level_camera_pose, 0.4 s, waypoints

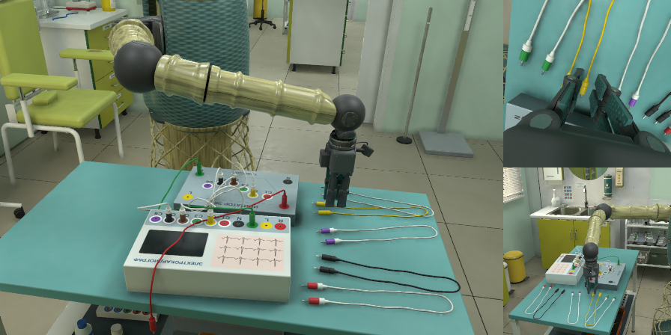R 225 607 960, 0 100 0, 0 0 -100, 22. Camera 664, 1 48 88, 100 -2 0
R556652490500600500500500400022

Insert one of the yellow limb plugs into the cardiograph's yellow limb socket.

R557662490500600500501500400022
